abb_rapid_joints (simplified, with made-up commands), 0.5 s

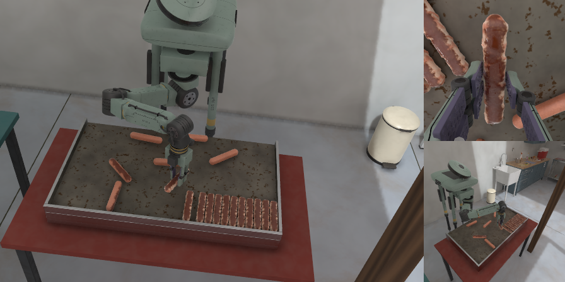R joints 48 106 -72 101 110 -104 86, 694 45 78, -1 0 -100, -46 -89 0, 28. Torso joints 569. Base. Camera 1789 153 1284, -74 0 -68, -8 99 9
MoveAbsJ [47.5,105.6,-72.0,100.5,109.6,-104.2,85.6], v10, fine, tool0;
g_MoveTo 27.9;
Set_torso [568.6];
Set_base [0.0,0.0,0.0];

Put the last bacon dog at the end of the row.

MoveAbsJ [45.1,106.2,-75.1,92.9,107.5,-103.2,60.3], v100, fine, tool0;
g_MoveTo 25.9;
Set_base [-0.1,-0.1,0.0];
